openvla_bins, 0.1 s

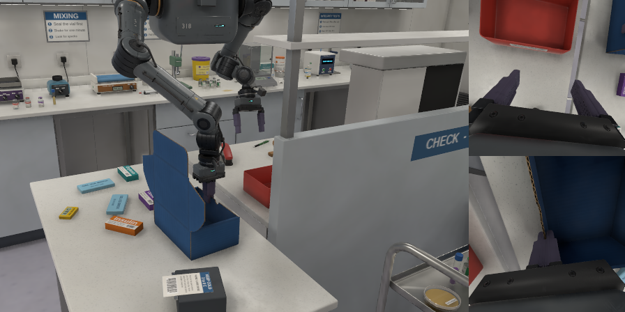R -85 139 1418, -3 93 36, -82 18 -54, 3. L 61 -103 1665, 9 100 0, -88 8 -47, 94. Base. Camera 725, 3 -93 -36

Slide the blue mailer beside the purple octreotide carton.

124 127 131 129 115 123 0 128 128 128 128 128 128 255 128 128 128
